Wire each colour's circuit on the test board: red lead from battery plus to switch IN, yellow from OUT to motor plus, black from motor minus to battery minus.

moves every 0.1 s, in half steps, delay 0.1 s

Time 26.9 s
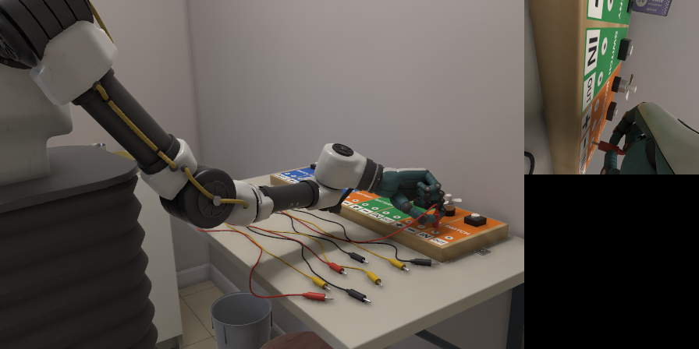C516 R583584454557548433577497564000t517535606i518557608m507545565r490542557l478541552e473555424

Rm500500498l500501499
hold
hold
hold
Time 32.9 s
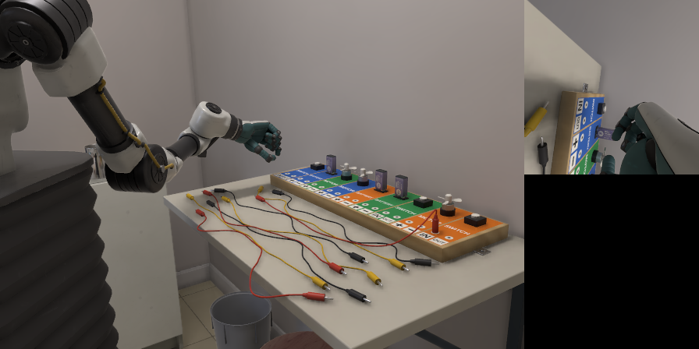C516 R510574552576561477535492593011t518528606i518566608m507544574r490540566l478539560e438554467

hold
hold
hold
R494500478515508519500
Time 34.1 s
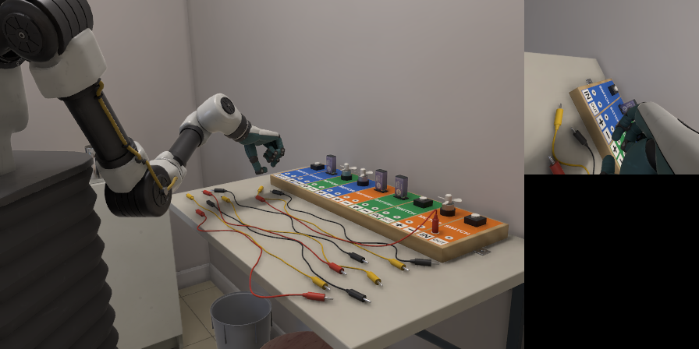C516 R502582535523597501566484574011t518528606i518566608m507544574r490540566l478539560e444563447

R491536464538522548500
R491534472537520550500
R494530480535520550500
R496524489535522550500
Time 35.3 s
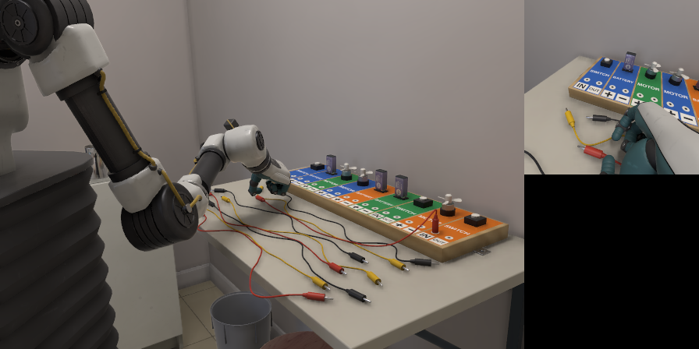C516 R499592530475587542586500551011t518529606i518566608m507544574r490540566l478539560e457564424

R480534529t500503499i500497499m499500500r499500500l501500500
R486532522500498498500t500507498i501494498m500500498r500500498l500501498
R492522509t500499501i500499501m500500501r500500501l500500501
Rt500497502i500502502
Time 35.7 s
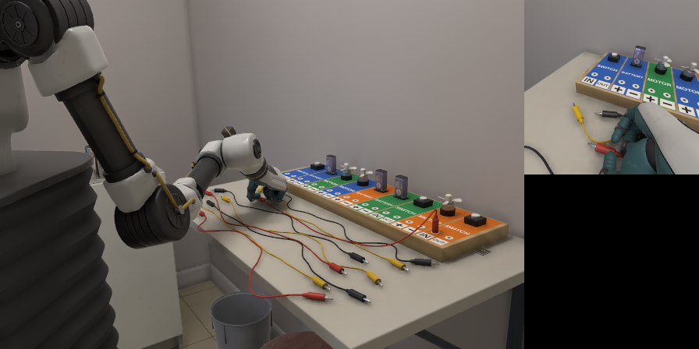C516 R496598534475588541585500552002t518535604i518560606m506543573r490540564l479539558e452565429

R498500498i499504502r500500502
hold
Rt500499500
hold
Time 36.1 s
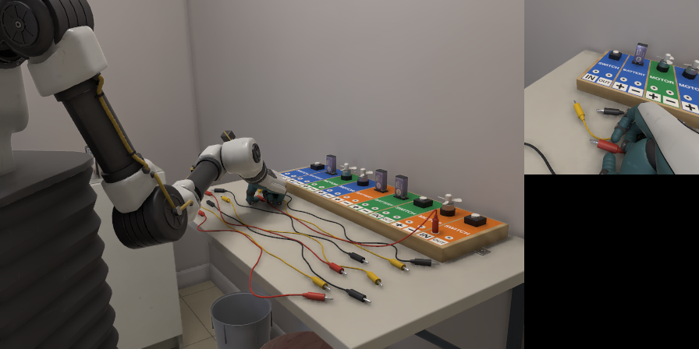C516 R496599534475588541585500552008t518531606i518563608m506543574r490540566l479539560e452565429

Rt500505500i501495500
R498500500
Ri501495500
R498500500i500495500
Rt500499499i500498499
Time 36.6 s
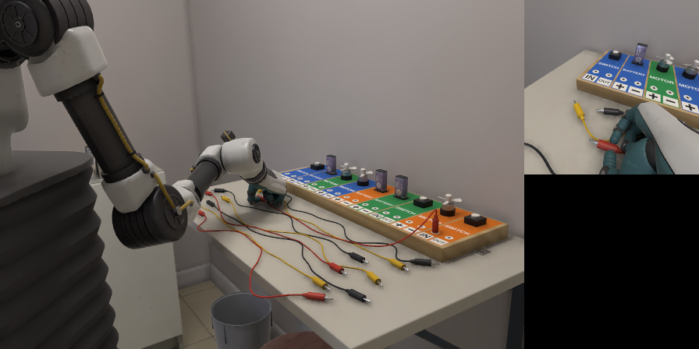C516 R496599534475587542585499552001t518535607i518558608m506543574r490540566l479539560e452565429

Rt500503497i501495497m500500498r500500497l500500498
Rt501507496i502492496m500500497l501500497
Rt501506497i501494497m500500497r500500497
Rt500503499i500496499m500500497r500500497l501501497
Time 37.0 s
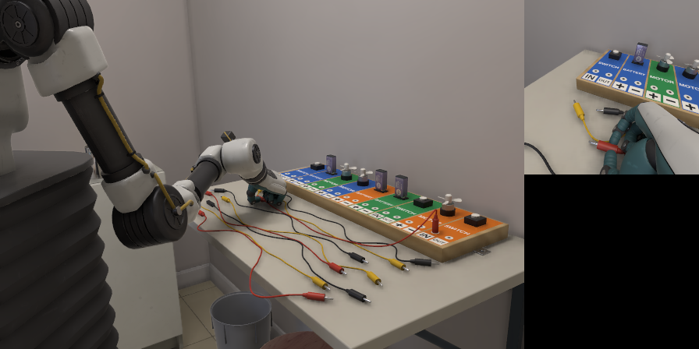C516 R496599534475588541585500552000t518535606i519557607m506544571r490540563l479539557e452565429

R498494500498500500500i500497499m500500497r500500497
R506472499486496487500m500500497r500500497l500500498
R517446497471492472500m500500497r500500497l500500498
R532426490461490460500i500496499m500500497r500501498
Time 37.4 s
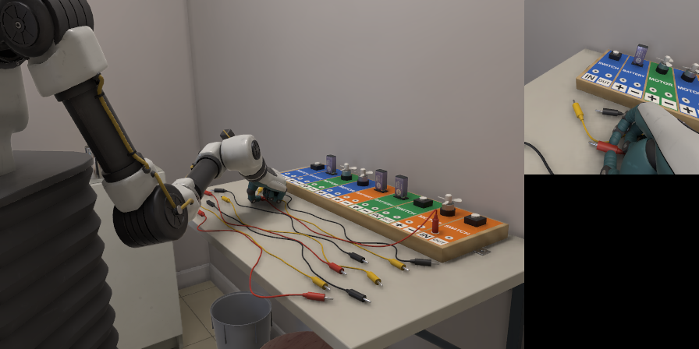C516 R498595534481592533584497554000t517535606i519557607m507544567r490540560l479540554e452565432

R546428482457490457500m500501498l500501499
R560442475455490457500t501504498i501496498m500501498r500501499l500501499
R571452471455488457500t501505498i501495497m500501498r500501498l500501499
R576462466455488457500t500503499i500497498l500501499
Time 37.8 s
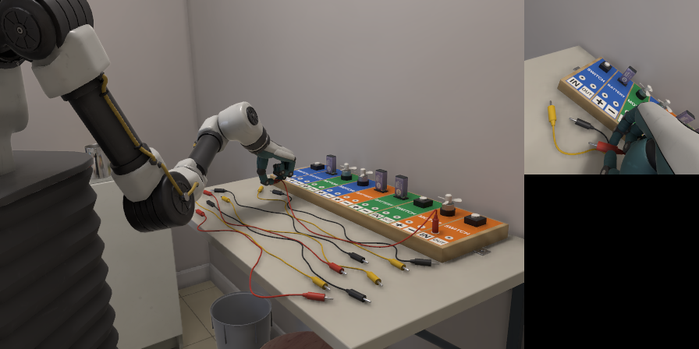C516 R512583527511599501577491563001t518535606i519556608m507545564r490542558l478541553e455562441

R578470464457490459500i500497498r499501499
R578476464457490459500m500500501
R578476466457490457500t501505498i501496498
R575478468457488457500i501495498m500500499
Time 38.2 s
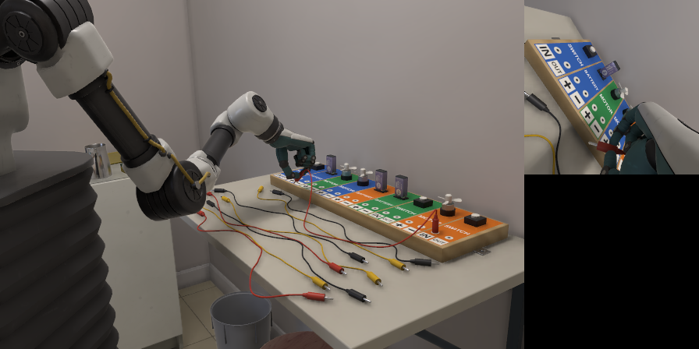C516 R529579520538589476570490571001t517535606i519556608m507545565r490542557l478541552e459559445

R573482467457488457500t501506497r500501499l500500499
R571490469457488457500t501507497i501494497
R569494470459490458500t501507496i501493496
R559504479463490460500
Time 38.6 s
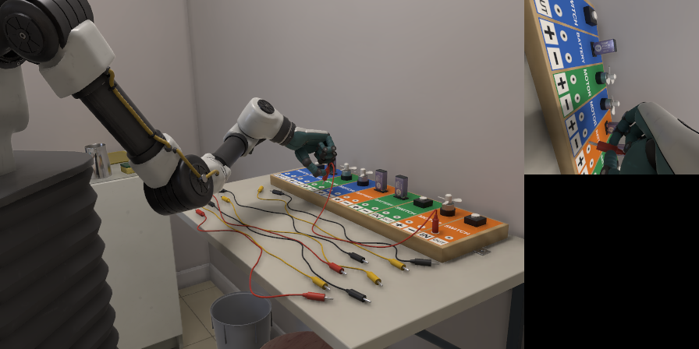C516 R544576513562566457562493578001t518535606i519556608m507545563r490543556l478541551e462557446

R548512485466492465500t500507497i501494497
R528522493476494475500i501493497
R515526499485496485500t500505498i501495498
R504518501491496492500t501503498i501496498
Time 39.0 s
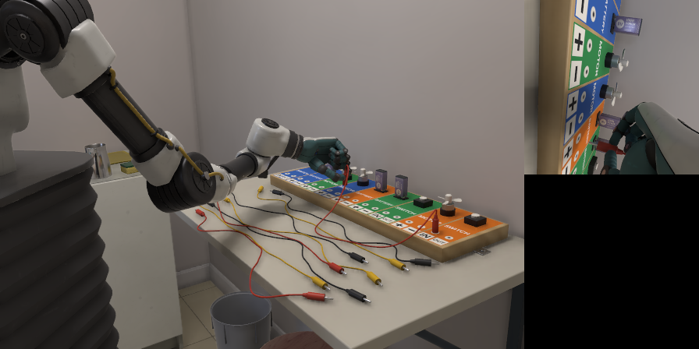C516 R550580512572549451558496581001t517535606i518556608m507545563r490543556l478541551e462556447

R500506500m500500501r500500501l501500501
Rm500500502
Rr500499501
hold
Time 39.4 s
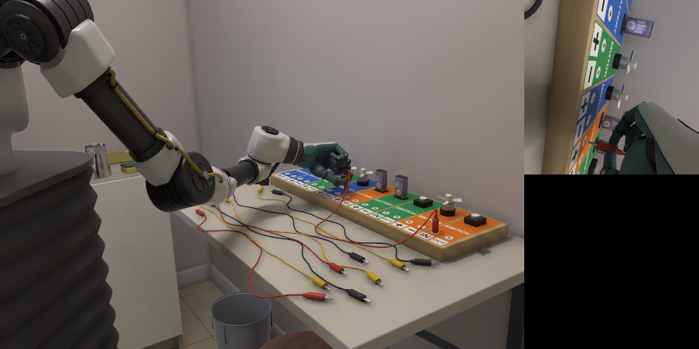C516 R550581512573548451557497582001t518534606i519556608m507545565r490542558l478541552e462556447

hold
R498500498502500498500
R498504498505500497500
R498508498505500497500
R498506498
R498504498
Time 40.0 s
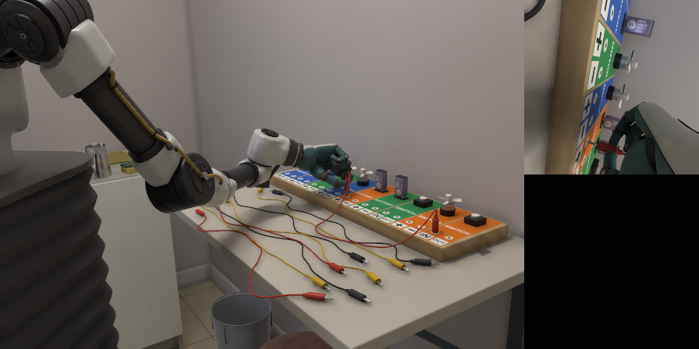C516 R550583512574548452557494582001t518534606i519556608m507545565r490542558l478541552e462557447

hold
hold
hold
R498500500t500505498m500499501r500500501l500499501
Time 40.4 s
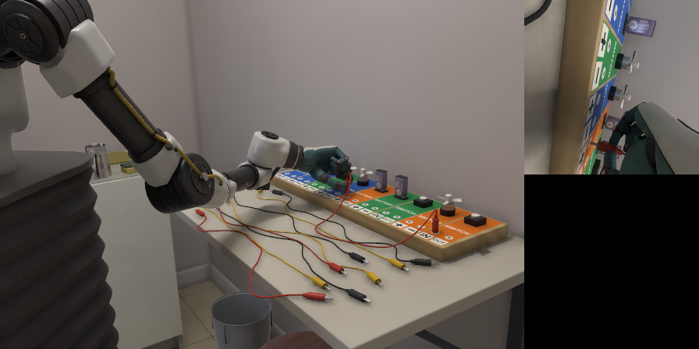C516 R550583512574548452557494582001t518535606i519556608m507545565r490542558l478541552e462557447

R498502500t500508497i501493497
Rt501510496i501491495m500500499r500501500l500500499
Rm500501498r500501498
Rt502512494i502489493
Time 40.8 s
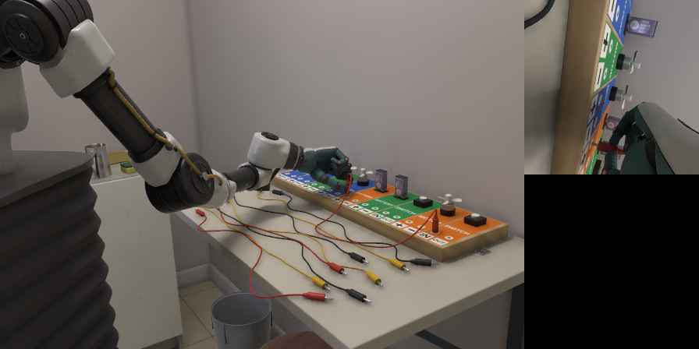C516 R550584512574548452557494582000t517535606i518556608m507545564r490543558l478541552e462557447

Rt503514493i503487492l500501499
Rt503516492i503486491m500500499
R498500498t503518489i504483488
R498504498t503520488i504481487
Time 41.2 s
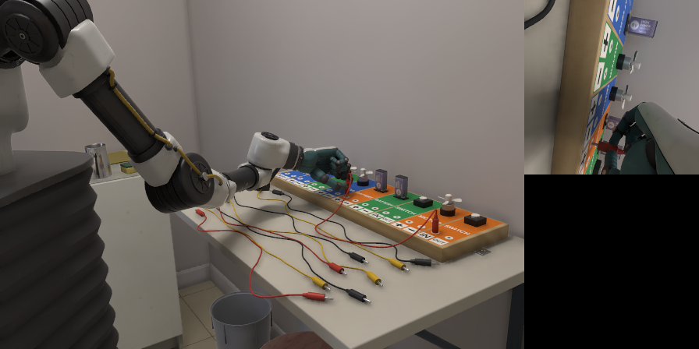C516 R550584512573548452557494582000t517536606i519556608m507545563r490543556l478542551e462557447

R498508498
R498510500
R496510499
R496512499
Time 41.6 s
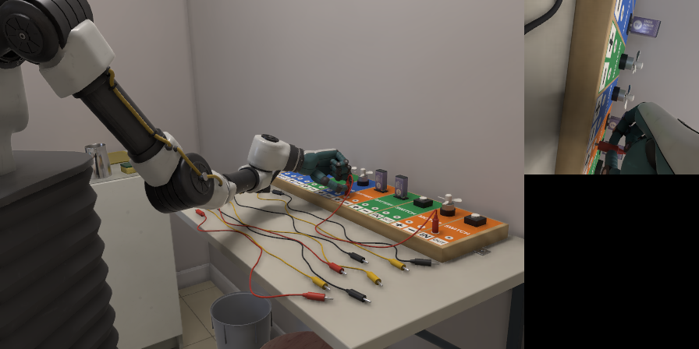C516 R550585512574548452557494582000t516536606i519556608m507545563r490543556l478542551e462557447

R496516497
R496518497
R498518498
R498518500
